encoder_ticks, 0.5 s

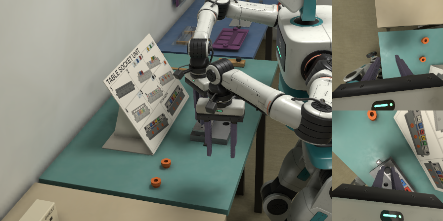R joints 105 0 -100 85 -74 82 -128, 410 69 82, 0 0 -100, 50 -86 0, 23. L joints 116 76 -103 124 -78 97 -52, 350 330 123, 0 0 -100, 99 -17 0, 57. Torso joints 330. Base. Camera 375 1555 965, 9 -87 -49, -100 -7 -7
3238,2050,909,3013,1202,2979,592,23,3370,2914,875,3458,1161,3148,1458,57,330,0,0,2048

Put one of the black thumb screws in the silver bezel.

3233,2047,906,3011,1198,2974,593,0,3370,2914,875,3458,1161,3148,1458,57,330,0,0,2048
